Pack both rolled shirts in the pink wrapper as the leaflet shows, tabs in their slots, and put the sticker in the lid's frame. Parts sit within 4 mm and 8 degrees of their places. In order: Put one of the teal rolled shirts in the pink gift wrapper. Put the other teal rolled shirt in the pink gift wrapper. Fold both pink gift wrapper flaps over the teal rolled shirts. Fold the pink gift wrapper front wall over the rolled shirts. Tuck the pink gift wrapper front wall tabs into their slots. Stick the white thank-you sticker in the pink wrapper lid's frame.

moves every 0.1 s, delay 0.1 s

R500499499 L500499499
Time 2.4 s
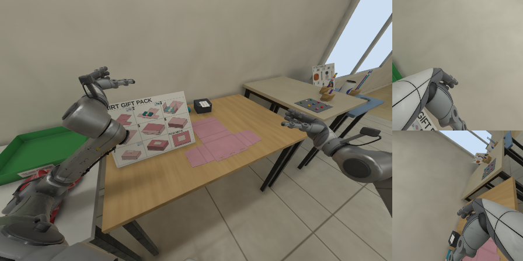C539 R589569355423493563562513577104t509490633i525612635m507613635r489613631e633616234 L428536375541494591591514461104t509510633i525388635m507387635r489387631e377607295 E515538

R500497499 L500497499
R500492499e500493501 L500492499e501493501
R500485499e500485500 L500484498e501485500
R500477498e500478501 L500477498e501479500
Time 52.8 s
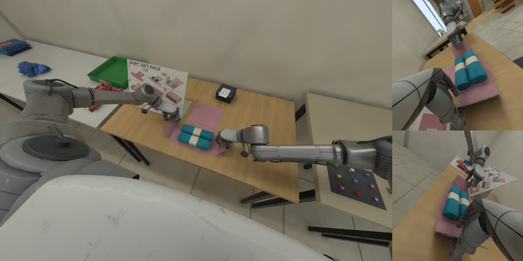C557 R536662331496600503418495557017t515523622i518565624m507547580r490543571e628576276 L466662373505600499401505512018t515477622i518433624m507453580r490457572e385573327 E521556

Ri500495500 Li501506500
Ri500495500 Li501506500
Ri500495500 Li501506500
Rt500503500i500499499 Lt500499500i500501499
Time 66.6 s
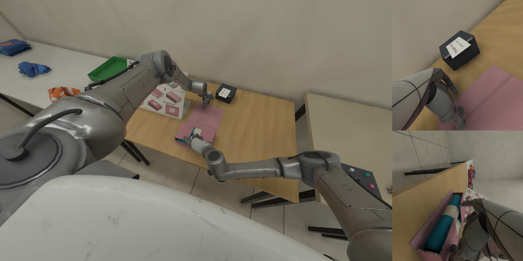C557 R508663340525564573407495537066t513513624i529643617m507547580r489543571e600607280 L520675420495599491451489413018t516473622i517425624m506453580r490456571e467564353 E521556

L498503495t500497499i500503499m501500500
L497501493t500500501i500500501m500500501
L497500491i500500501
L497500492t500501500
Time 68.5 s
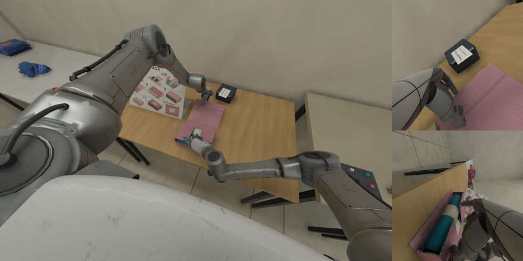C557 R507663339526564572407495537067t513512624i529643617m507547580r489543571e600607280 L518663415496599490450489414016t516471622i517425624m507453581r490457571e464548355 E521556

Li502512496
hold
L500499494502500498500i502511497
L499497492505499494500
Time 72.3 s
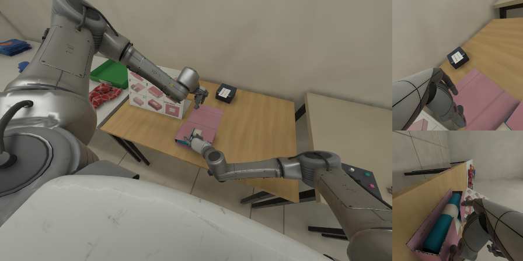C557 R508664340526564572407495537067t513512624i529643617m507547580r489543571e601607280 L506638383494599488452487413015t516471622i518427623m507453581r490457571e422538352 E521556

hold
hold
Le482549492
Le477564488
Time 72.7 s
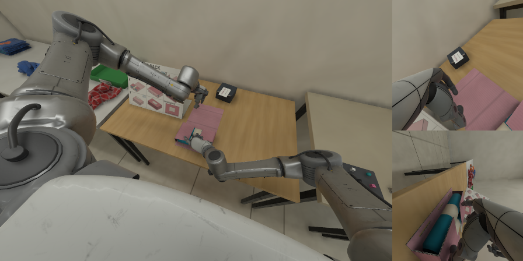C557 R508662340526564572407495537067t513512624i529643617m507547580r489543571e601606281 L506636383494599489452487413015t516471622i518427623m507453581r490457571e418542351 E521556

hold
hold
hold
hold
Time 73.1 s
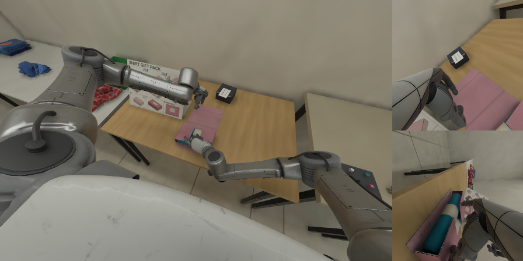C557 R508663340526564572407495537067t513512624i529643617m507547580r489543571e601607280 L506638383494599488452487413015t516471622i518427623m507453581r490457571e413559348 E521556

hold
hold
L504502511501500500500
L509505524
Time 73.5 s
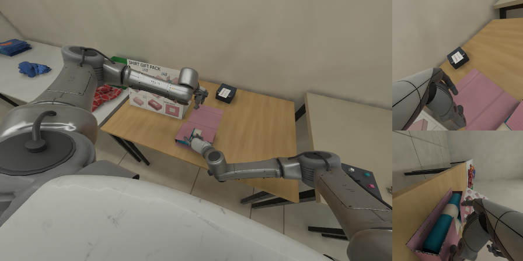C557 R508663340526564572407495537067t513512624i529643617m507547580r489543571e601607280 L506638385494599489452487413015t516471622i518427623m507453581r490457571e413560349 E521556

L514507536
L517509543501499499500
L518510547502499499500
L517512546
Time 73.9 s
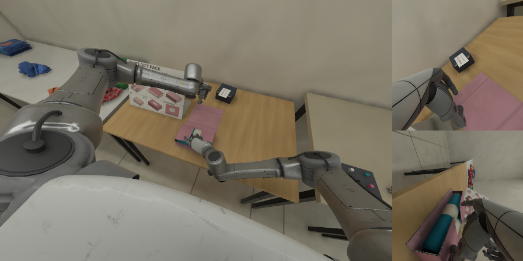C557 R508663340526564572407495537067t513512624i529643617m507547580r489543571e601607280 L513642402494599489452488413015t516471622i518427623m507453581r490457571e424563352 E521556

L516519542
L514529536502500499500
L510539527e535526499
L507544519e533529496
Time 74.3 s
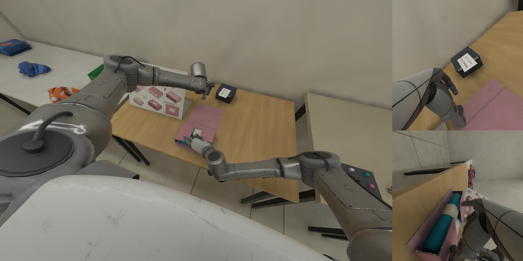C557 R508663340526564572407495537067t513512624i529643617m507547580r489543571e600607280 L518654417495599489452488413015t516471622i518427623m507453581r490457571e438571353 E521556

L504542510502499500500e527529494
L502536504e521526493
L500531500
L500527497
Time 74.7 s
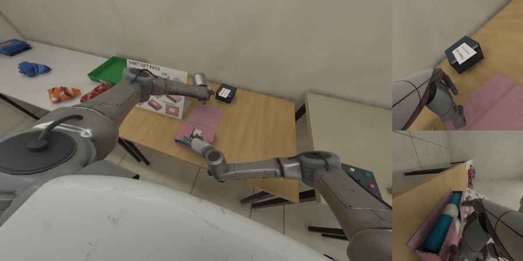C557 R508663340526564572407495537067t513512624i529643617m507547580r489543571e600607280 L519670420495599490453489413015t516471622i518427623m507453581r490457571e447580350 E521556

L499519496
L499511496
L499505494
L498502492
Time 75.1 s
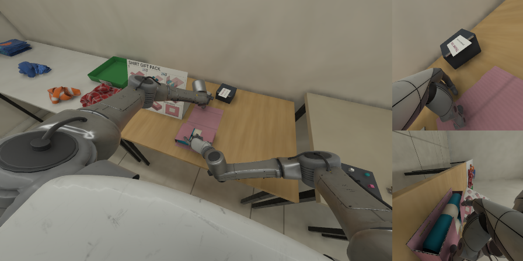C557 R508663340526564572407495537067t513512624i529643617m507547580r489543571e600607280 L519676419495599491453490412015t516471622i518427623m507453581r490457571e448585348 E521556

L497500492
L497500492
hold
hold
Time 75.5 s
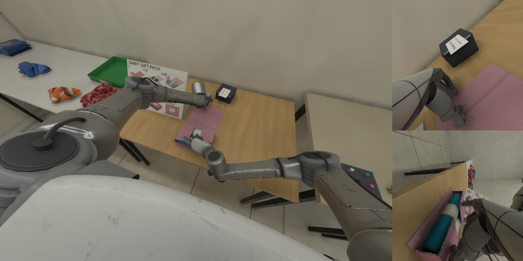C557 R508663340526564572407495537067t513512624i529643617m507547580r489543571e600607280 L518676416495600491453490412016t516471622i518426623m507453581r490457571e445585348 E521556

L500500498
Li500502500
hold
L499497497
L499493496i500503500
L499489496
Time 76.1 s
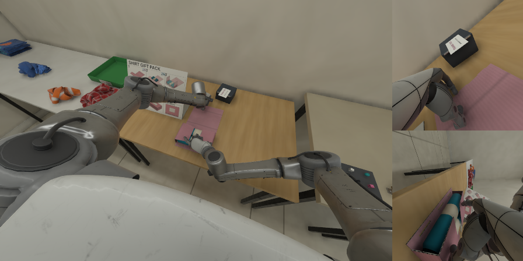C557 R508663340526564572407495537067t513512624i529643617m507547580r489543571e600607280 L518675416495599491453490412016t516471622i517425624m507453581r490457571e443584348 E521556

L499485496i501505499
L499480495499500500500i501507498
L499475494e492481506
L498470491499500501500i501509497
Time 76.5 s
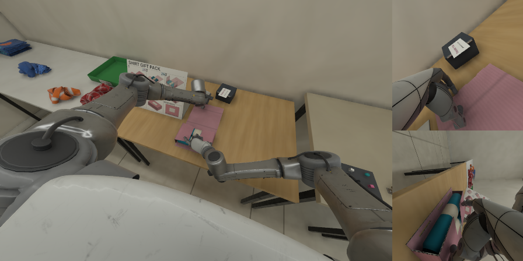C557 R508663339526564572407495537067t513512624i529643617m507547580r489543571e600607280 L517668415495599491453490412017t516471622i517423625m507453581r490457571e439579350 E521556

L497466487498501501500i501510497
L495464483i502511496
L494464479498500501500i502512496
L492467475497500501500i502514496
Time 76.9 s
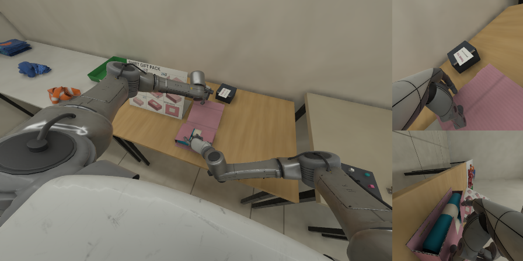C557 R508663339526564572407495537067t513512624i529643617m507547580r489543571e600607280 L515654410495599490453489412018t516471622i517422625m507453581r490457571e431570351 E521556

L492469472i502514496
L490472469497501502500e482480500
L490476467e483481499
L489481466e481483497
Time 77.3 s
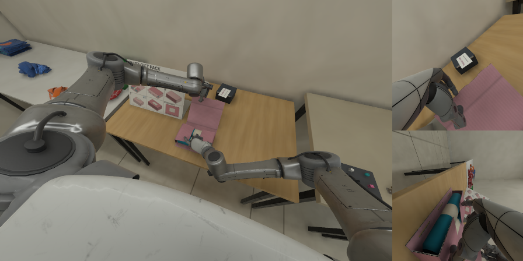C557 R508663340526564572407495537067t513512624i529643617m507547580r489543571e601607280 L512641400493599489453487413013t516471622i518430622m507453580r490457571e422561351 E521556

L489485466497500501500
L490489467i500502501
L491492470497501501500i499499503
L492495475i499496503
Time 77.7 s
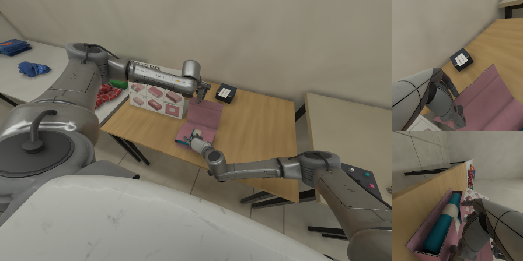C557 R508663340526564572407495537067t513512624i529643617m507547580r489543571e601607280 L507634387493599487453485413011t516471622i519435621m507453580r490457571e414557349 E521556

L494498481499500501500i499496502
L497507490501500500500i499496501
L500513498503500498500i499496501
L501511501503500498500
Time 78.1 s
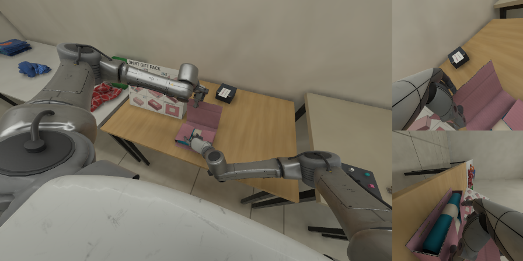C557 R508663340526564572407495537067t513512624i529643617m507547580r489543571e601607280 L505635382493599488453486413014t516472622i518430624m507453580r490457571e411560348 E521556

hold
hold
hold
Lt501497500i501504499
Lt501496500i501506499
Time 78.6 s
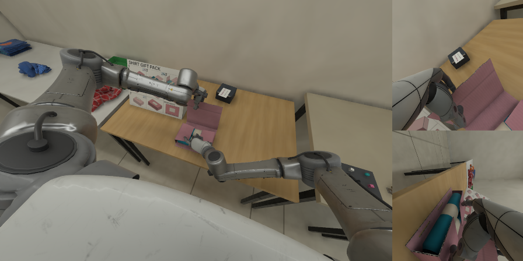C557 R508663340526564572407495537067t513512624i529643617m507547580r489543571e601607280 L505637382494599490453488413015t516471622i517428624m507453580r490457571e411561348 E521556

Lt501496501i501506500
Lt501496500i499500500
Lt501496500
Lt501495500i500499499
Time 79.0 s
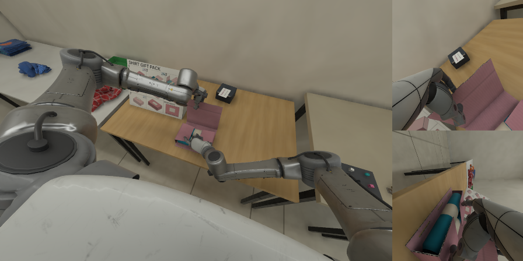C557 R508663340526564572407495537067t513512624i529643617m507547580r489543571e601607280 L505637382494599490453488413008t517467622i518432624m507453580r490457571e411561348 E521556

Lt501495500
Lt501496500
Lt501495500
Lt501495500
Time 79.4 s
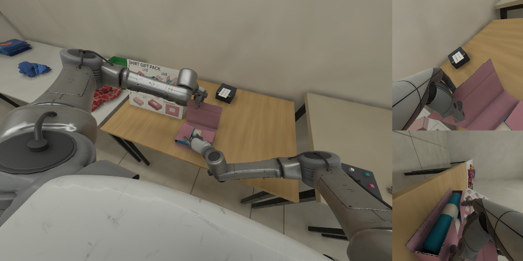C557 R508663340526564572407495537067t513512624i529643617m507547580r489543571e601607280 L505637382494599490453488413003t518461622i518430623m507453580r490457571e411561348 E521556

Lt501496500
Lt500498500
Lt500498499i500503499m500500499
Lt500495498i501507498m500500497r500500497
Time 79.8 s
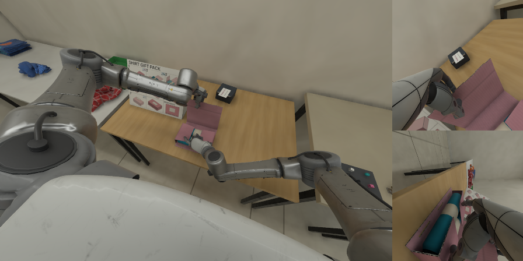C557 R508663340526564572407495537067t513512624i529643617m507547580r489543571e601607280 L505637382494599490453488413000t519456622i518431623m507453580r490457571e411561348 E521556

Lt501492496i502510496m500500496
Lt500493497m500500497r500500497
Lt500494498i501506498m500500497r500500497
Lt500495499m500500497r500500497
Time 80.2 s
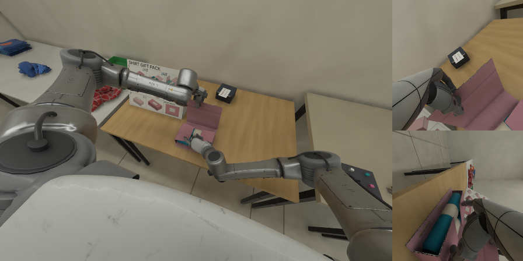C557 R508663340526564572407495537067t513512624i529643617m507547580r489543571e601607280 L505637382494599490453488413000t520451620i519436621m507453576r490457568e411561348 E521556

L499497495502499498500t500495499m500500497r500500497
L496493487506497494500t500495498i501506498m500500497r500500497
L493490478510496491500t500494498i501507498m500500497r500499497
L491489472513497490500t500494498m500500497r500499497e474515483
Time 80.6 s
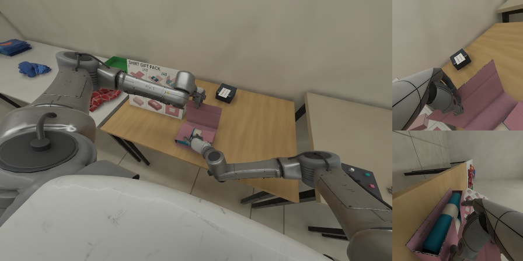C557 R508663340526564572407495537067t513512624i529643617m507547580r489543571e600607280 L503635378502600497455498411000t520451621i519437622m507453571r490457563e405563344 E521556

L490491469516499491500t500493497m500499497e475519481
L489493467518500493500t500492497i501508497r499499498e477523480
L489495465518500493500t500492497m500499499e480526479
L489498464518500493500e482529478
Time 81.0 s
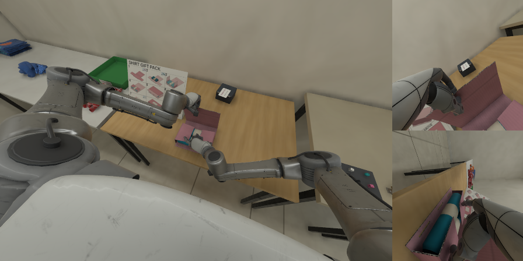C557 R508663340525564572407495537067t513512624i529643617m507547580r489543571e601607280 L499632366513597521458525413000t520451622i519437623m507452568r489455561e395572336 E521556

L488501462518500493500t501492496i502509496r500498499e484532476
L487504459517500494500e486534474
L487506458516500494500e487532473
L486508457514501495500e489529473
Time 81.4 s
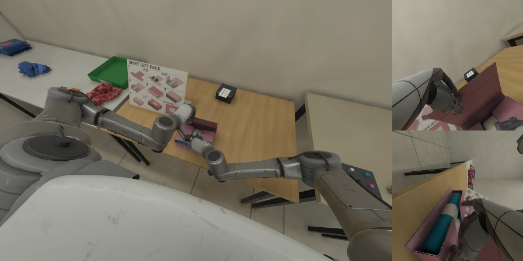C557 R508663340525564572407495537067t513512624i529643617m507547580r489543571e601607280 L495632353520589541460546421000t520451622i519437623m507452568r489453560e390582328 E521556

L487509460510501496500e490524475
L489511464507500498500e493521479
L493509475504500499500
L497504487
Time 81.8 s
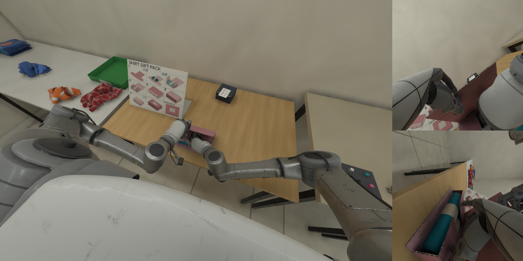C557 R508663340525564572407495537066t513513624i529643617m507547580r489543571e601607280 L489637338524581554463559428000t520451622i519437623m507452568r489453560e386594317 E521556

hold
hold
hold
R501492499499499499500i499500500
R499482494498499497500t500499500i501500500
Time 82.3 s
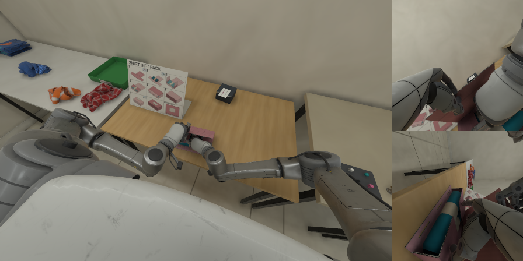C557 R508663340526564572407495537066t513513624i529643617m507547580r489543571e601606281 L489637337525581554463559428000t520451622i519437623m507452568r489453560e385595316 E521556

R491481479497500498500i500501500
R487488463494501500500t500499501i499498502e494502502
R502492459490501503500t499497506i492482512e510498496 L500499498
R524493465486500505500t499495509i490473515e532487489
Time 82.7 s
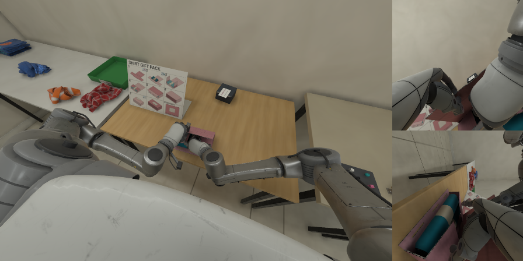C557 R505657329526569567407500537066t513512625i528642619m507547580r489543571e602605282 L489637336525581553463559428000t520451621i519437623m507452568r489453560e385595316 E521556

R543493473483501506500t498494507i491473512e549476483
R552492479482501507500t499496503i495483505e555466479 L501501498
R555490484483502507500t499497501i497491501e556459477 L499507493502500499500
R554487489484503507500i499497499e551454477 L496515487503500498500
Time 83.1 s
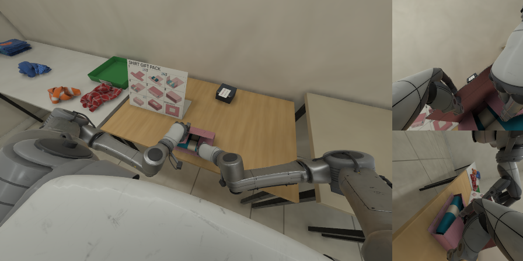C557 R521655318520585549407500538054t511506633i517605636m507547580r489543571e623592273 L489637336525581554463559428000t520451621i519437623m507452568r489453560e385595315 E521556

R543485497484507506500i500499498 L494522483505500498500
R531485505485511506500i500498498 L494526481506500498500
R517486512487514505500i500498499 L494529483506500498500e504517487
R509486517488515504500i500497500 L495529487505500499500e505515491
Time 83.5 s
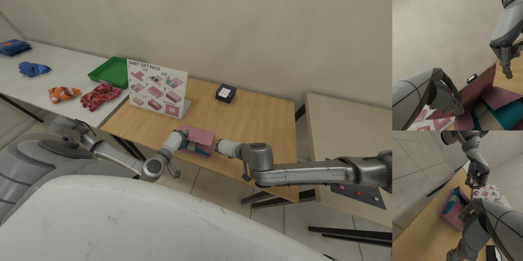C557 R537650318516595528412500548054t511504634i517601635m507547580r489543571e633578270 L487646330527575560465566433000t519451622i519437623m507452568r489453560e385602309 E521556

R504487519489516503500 L496526491503500499500e505512493
R501488520489516503500i500497500 L498522494502500499500
R495491522490516504500 L499513496
R490494524490516504500
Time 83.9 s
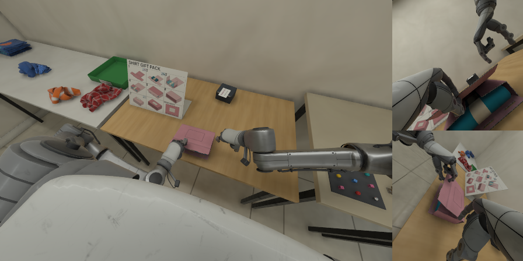C557 R539645325515598509425505566052t511504634i517598635m507547580r489543571e630572276 L485656327529571564466570437000t519453622i519437623m507452568r489453560e386607306 E521556

R481498528490516503500
R474501532490516503500
R470504534491516503500e462503533
R469505534491516503500
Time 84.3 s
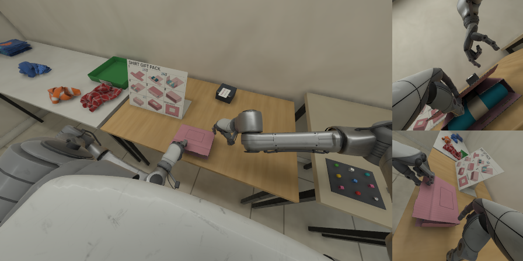C557 R530645337510599491442513580052t511504634i517597635m507547580r489543571e618572289 L485657327529572563466570437000t519453622i519437623m507452568r489453560e386607306 E521556

R468505534491516503500
R469505535491517503500
R469505536492517503500
R470507534492515503500
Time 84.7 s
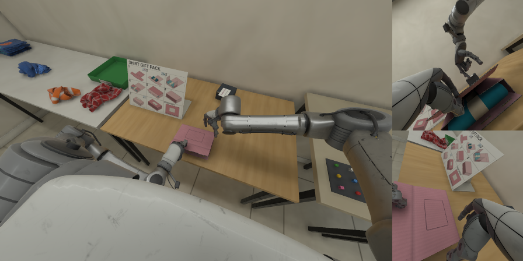C557 R517648351501597475462524589052t511504634i517597635m507547580r489543571e600575300 L485657326529572563466570437000t519453622i519437623m507452568r489453560e387607306 E521556

R475515523494511502500
R482524511498507501500e472514506
R489529502500503500500
R494527498
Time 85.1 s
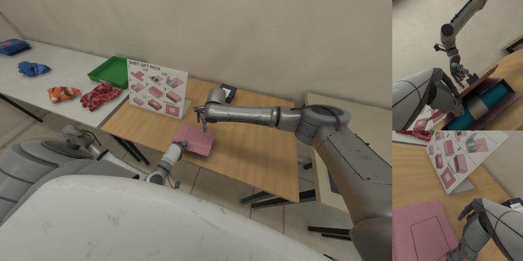C557 R507655359495594467474531592052t511504634i517597635m507547580r489543571e587579303 L486657326529572563466570437000t519453622i519437623m507452568r489453560e387607306 E521556

R497517497 Lt502489495i501509497
hold
hold
hold
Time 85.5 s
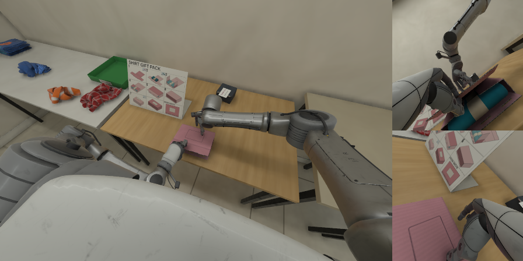C557 R505661359495594467474531592052t511504634i517597635m507547580r489543571e586582303 L486657326529572563466570437000t519453623i519437623m507452568r489453560e387607306 E521556

R498499492 L499500497
R495499486501499500500 L499500494
R494499483 L498500492
R494498484500498500500 L498499492
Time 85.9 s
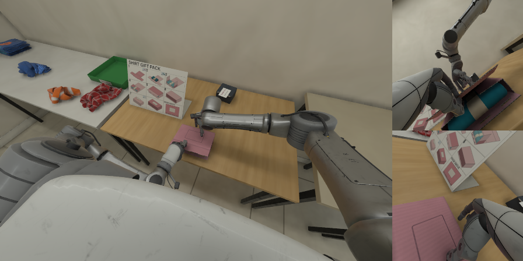C557 R504661356495595468473530592052t511504634i517597635m507547580r489543571e587584302 L485657325529572563466569437000t519453623i519437623m507452568r489453560e386607305 E521556

R497499489
hold
hold
hold
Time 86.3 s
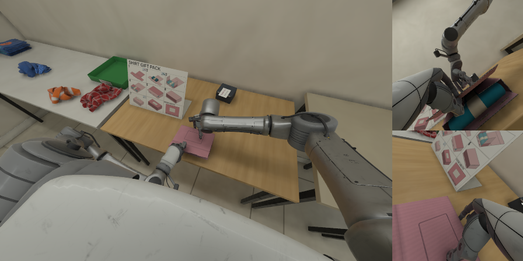C557 R503661353496594467472530591052t511505634i517598635m507547580r489543571e587584302 L485657324529572563466570437000t519453623i519437623m507452568r489453560e386607304 E521556

Ri499500501 L501500499t502490495i501507497
Lt501496498i501503499
Rt500499500 Lt500501500i500499500
L501499499
Ri501502500
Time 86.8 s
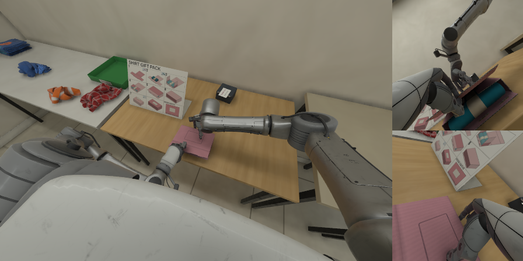C557 R503661353496594467472530591052t511504634i516598636m507547580r489543571e587584302 L485657324529572563466569436000t519455623i519436623m507452568r489453560e386607304 E521556

Rt500505500i501497500m500500499 Lt500500499i500499500
Rt501510500i501492500m500500497r500500497 Lt500502499i500497500
Rt500513500i500488500m500500496 Lt499507499i499494500m500501502r500501502
Rt500510500i500493500r500500497 Lt498514499i499491500m500501506r500502506
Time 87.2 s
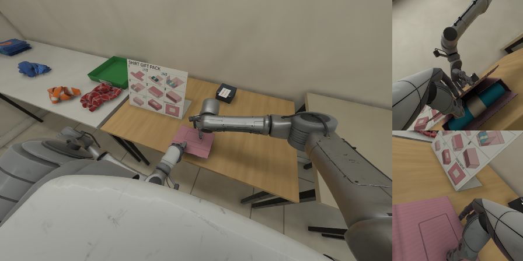C557 R503661353496594467472531591047t512508634i516595636m507547577r489543569e587584302 L485657324529572563466569436000t518459623i519433623m507452569r489454560e386607304 E521556

Rt500507499i500494500m500500497r500500497 Lt497518498i498489500m500500506r500503508
Rt500503498i500498500m500500497r500500497 Lt497519498i498489500m500500507r500502507
R500500498t500501499i500499500m500500497r500500497 Lt498513499i499489502m500500506r500501505
Rt499499499i501500500r500501499 Lt498508501i499489506m500500505r500500503
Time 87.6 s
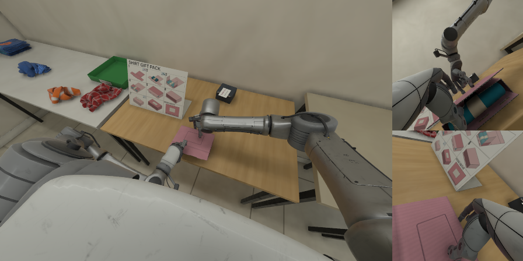C557 R503661353496594467472530591040t513513632i516592636m507547574r489544565e587584301 L485657324529572563466569436028t515480621i516419624m507453577r489457569e386607304 E521556

Rm500500501 Lt499506505i500489509
Rt499498499i500501500r500501502 Lt498508508i500490509r500500501
Rm500500503r500500503 Lt498508508
Lt499505505i500496502
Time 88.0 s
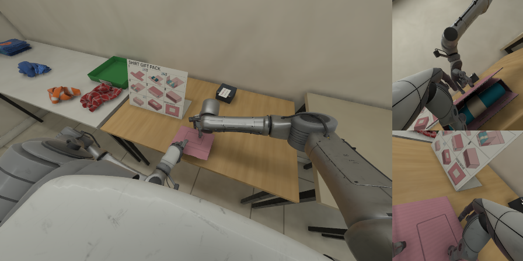C557 R502661353496594467472530591042t512512632i516593636m507547575r489544567e587584301 L485657324529572563466569436044t513489629i516405635m507453580r489457571e386607304 E521556

Rm500500502r500499502 Li500499501
Rm500500502 Li500501501
Rr500500501 Lt500500501i500502500
Rr500500501 L500498499i500503499
